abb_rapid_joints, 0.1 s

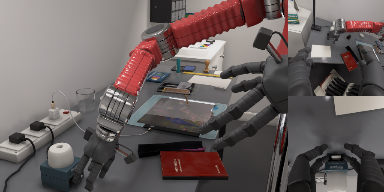R joints 68 28 -88 78 -131 80 -168, 607 -217 792, 26 -27 -93, 71 70 0, 41, tips 18 -29 146, 18 28 146, -18 28 146, -18 -28 146. L joints 30 33 -21 138 -115 81 -67, 423 62 1070, 38 -73 -57, -70 -63 34, 126, tips 18 74 147, 18 -74 147, -18 -74 147, -18 74 147. Torso joints 466. Camera 737 445 1264, -37 -86 -35, -92 39 0
T_ROB_R: MoveAbsJ [68.1,28.4,-88.5,78.3,-131.2,79.9,-168.0], vmax, fine, tool0;
T_ROB_R: g_MoveTo 41.0;
T_ROB_R: Set_thumb [18.4,-28.7,146.3];
T_ROB_R: Set_index [18.4,28.4,146.4];
T_ROB_R: Set_middle [-18.4,28.4,146.4];
T_ROB_R: Set_ring [-18.4,-28.3,146.4];
T_ROB_L: MoveAbsJ [29.7,33.5,-20.9,137.8,-115.3,80.6,-66.7], vmax, fine, tool0;
T_ROB_L: g_MoveTo 126.1;
T_ROB_L: Set_thumb [18.4,74.0,146.6];
T_ROB_L: Set_index [18.4,-74.1,146.5];
T_ROB_L: Set_middle [-18.4,-74.1,146.5];
T_ROB_L: Set_ring [-18.4,74.1,146.5];
Set_torso [466.1];

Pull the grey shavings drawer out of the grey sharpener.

T_ROB_R: MoveAbsJ [67.9,27.8,-89.6,74.7,-130.6,76.9,-169.5], vmax, fine, tool0;
T_ROB_R: g_MoveTo 43.6;
T_ROB_R: Set_thumb [18.4,-29.8,146.8];
T_ROB_R: Set_index [18.4,29.9,146.9];
T_ROB_R: Set_middle [-18.4,29.9,146.9];
T_ROB_R: Set_ring [-18.4,-29.9,146.9];
T_ROB_L: MoveAbsJ [29.5,33.5,-20.9,137.8,-115.4,80.5,-66.9], vmax, fine, tool0;
Set_torso [467.3];
